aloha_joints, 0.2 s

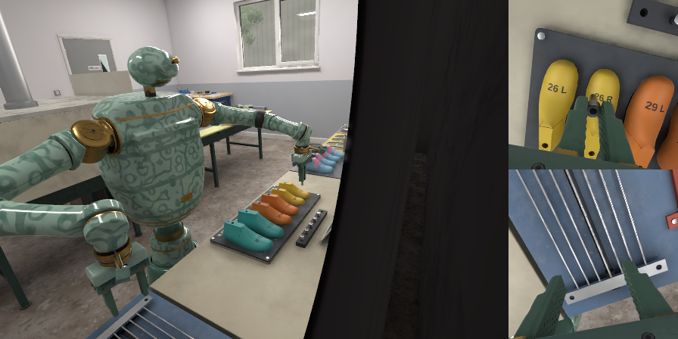R joints 48 81 -56 118 107 -98 -105, 365 -400 141, 1 0 -100, -16 -99 0, 60. L joints 60 66 -62 97 108 -104 60, 456 411 136, 1 0 -100, 0 -100 0, 13. Torso joints 364. Base. Camera 873 -620 625, -51 78 -37, 85 53 -6
[1.046, 1.158, -1.075, 1.688, 1.888, -1.815, 1.046, 0.12, 0.830, 1.405, -0.975, 2.065, 1.862, -1.703, -1.827, 0.54, 0.364, 0.000, 0.000, 0.000]

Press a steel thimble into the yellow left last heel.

[0.944, 1.358, -1.063, 1.852, 1.893, -1.691, 0.986, 0.00, 0.830, 1.405, -0.975, 2.065, 1.862, -1.704, -1.826, 0.54, 0.364, 0.000, 0.000, 0.000]
